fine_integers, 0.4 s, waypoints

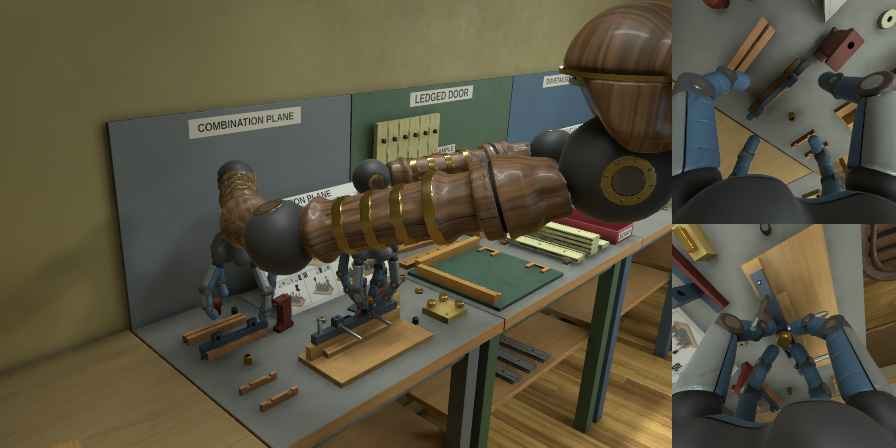R 704 100 108, 0 0 -100, -48 88 0, 36, tips 0 -29 178, 28 -2 178, 2 27 179, -27 2 179. L 834 354 114, 0 0 -100, 13 -99 0, 129, tips 0 75 179, 74 0 179, 0 -74 179, -74 0 179. Base. Camera -265 896 728, 76 -55 -33, -58 -81 1
70408,10029,10767,7703,-30418,-63,3611,0,-2864,17794,2799,-171,17845,229,2706,17873,-2699,212,17860,83376,35440,11423,31334,2079,-31,12876,0,7460,17896,7430,3,17866,9,-7376,17863,-7421,-1,17877,0,0,0

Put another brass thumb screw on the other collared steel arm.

70382,9961,11443,7703,-30418,-60,3273,0,-2665,17847,2486,-23,17816,-2,2426,17781,-2543,36,17838,83380,35430,11431,31339,2079,-34,12895,0,7476,17901,7471,3,17867,9,-7398,17881,-7393,-1,17887,-12,3,-1
